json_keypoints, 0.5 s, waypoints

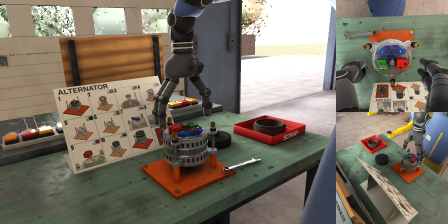R 542 105 1008, 0 1 -100, 0 100 1, 137, tips 0 -81 177, 15 79 178, -15 79 178. Base. Camera -76 459 1207, 87 -42 -26, -45 -89 -6
{"arm": {"points": [541.9, 104.2, 1128.4, 542.6, 26.3, 1007.8, 541.9, 183.8, 1009.0], "thumb": [0.0, -80.8, 176.9], "index": [15.2, 79.1, 178.3], "middle": [-15.2, 79.3, 178.3]}, "base": [0.0, 0.0, 0.000]}

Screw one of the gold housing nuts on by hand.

{"arm": {"points": [559.6, 105.4, 1130.5, 561.9, 37.6, 1009.9, 557.7, 175.1, 1011.1], "thumb": [0.0, -68.8, 176.9], "index": [15.2, 68.1, 178.3], "middle": [-15.2, 68.3, 178.3]}, "base": [0.1, 0.0, 0.000]}
